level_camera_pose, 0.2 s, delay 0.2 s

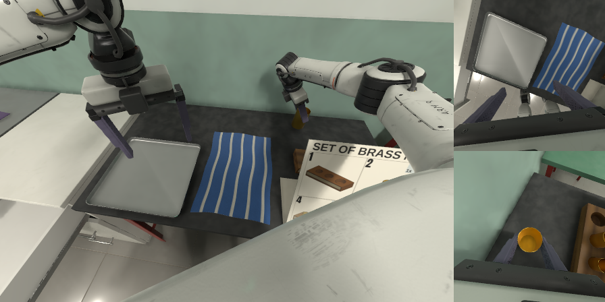R 335 476 579, 51 86 6, 11 0 -99, 56. L -162 298 258, 0 100 0, 93 0 38, 128. Base. Camera 557, 0 79 62, 100 0 0
R584619395551586506511500401056 L460574315500600500593500538128 B500500500

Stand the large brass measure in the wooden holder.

R598612373550586487473501404042 L460574314
